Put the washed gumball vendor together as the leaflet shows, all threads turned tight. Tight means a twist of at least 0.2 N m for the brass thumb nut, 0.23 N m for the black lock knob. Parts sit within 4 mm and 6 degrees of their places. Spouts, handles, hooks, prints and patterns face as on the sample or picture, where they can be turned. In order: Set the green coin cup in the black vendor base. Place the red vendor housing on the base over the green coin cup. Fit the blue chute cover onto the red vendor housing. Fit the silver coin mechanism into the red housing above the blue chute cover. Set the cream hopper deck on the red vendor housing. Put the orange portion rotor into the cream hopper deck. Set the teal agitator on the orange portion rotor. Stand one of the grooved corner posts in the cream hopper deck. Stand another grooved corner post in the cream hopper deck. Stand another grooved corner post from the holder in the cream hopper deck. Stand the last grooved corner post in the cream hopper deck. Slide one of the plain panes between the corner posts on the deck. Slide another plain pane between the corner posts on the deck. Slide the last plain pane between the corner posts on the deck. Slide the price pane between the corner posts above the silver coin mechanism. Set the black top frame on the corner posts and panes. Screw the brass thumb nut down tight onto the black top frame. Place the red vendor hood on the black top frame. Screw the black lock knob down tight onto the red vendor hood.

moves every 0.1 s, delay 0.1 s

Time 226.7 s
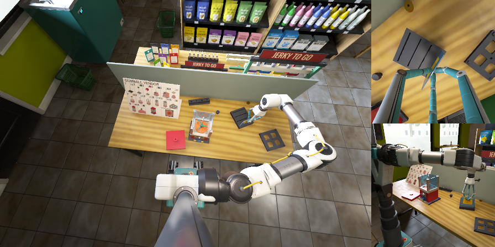C569 R626755359500600500534500406004t500490700i506504700m492504700e639654275

Rt500522491i478486487m526485487
R499497499t500530487i469481481m534480481
R499489499m531480482
R498478499500499500500t500527488
R491464497500495500500m532480481
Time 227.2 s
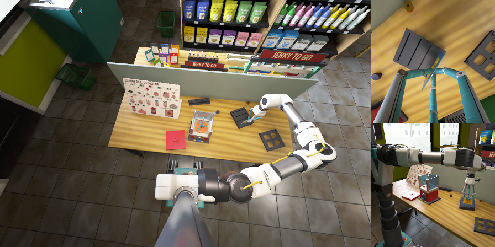C569 R626755359500600500534500406000t500494699i504504699m496504699e639653275

R483455494500489500500
R469450489500478500500
R457450485500469500500
R449451483500463500500
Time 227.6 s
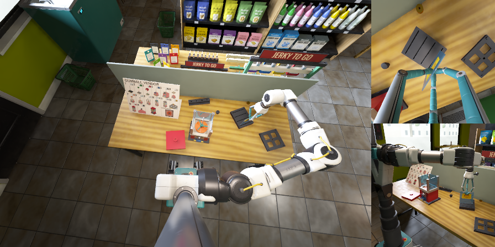C569 R621741358500600500546500411000t500494699i504504699m496504699e640651272

R447451482499461500500e499487499
R446451482499461500500e498485503
R446451482499461500500e497485507
R446452482499461500500e495485511
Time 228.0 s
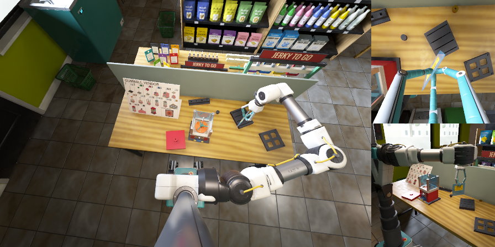C569 R603724352500600501582500442000t500494699i504504699m496504699e640647271

R446451482499461500500
R447451482499461500500
R446451482499461501500
R446452482499461501500
